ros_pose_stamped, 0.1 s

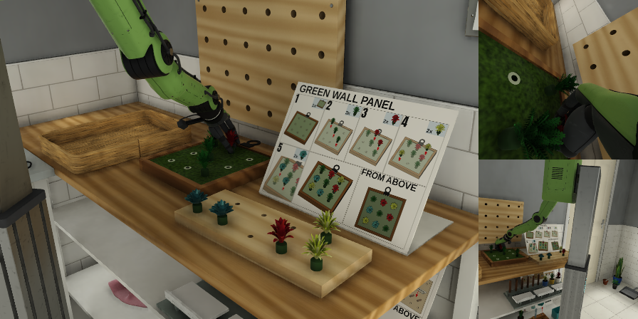R 597 -295 48, 16 -40 -90, 96 29 4, 13, tips 15 30 123, 21 58 125, 3 58 126, -12 60 121. Base. Camera -747 -639 549, 91 21 -36, 21 -98 -4
pose: {position: {x: 0.5969, y: -0.2947, z: 0.0484}, orientation: {x: 0.586, y: 0.779, z: -0.115, w: 0.190}}
gripper: {position: 0.0128}
thumb: {thumb_x: 0.0152, thumb_y: 0.0304, thumb_z: 0.1234}
index: {index_x: 0.0210, index_y: 0.0584, index_z: 0.1246}
middle: {middle_x: 0.0032, middle_y: 0.0579, middle_z: 0.1255}
ring: {ring_x: -0.0125, ring_y: 0.0598, ring_z: 0.1211}
base: {forward: 0.0000, left: 0.0000, turn_left: 0.000}

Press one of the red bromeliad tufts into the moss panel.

pose: {position: {x: 0.5961, y: -0.2948, z: 0.0503}, orientation: {x: 0.585, y: 0.781, z: -0.119, w: 0.183}}
gripper: {position: 0.0006}
thumb: {thumb_x: 0.0182, thumb_y: 0.0595, thumb_z: 0.1120}
index: {index_x: 0.0201, index_y: 0.0424, index_z: 0.1178}
middle: {middle_x: 0.0044, middle_y: 0.0469, middle_z: 0.1207}
ring: {ring_x: -0.0116, ring_y: 0.0560, ring_z: 0.1197}
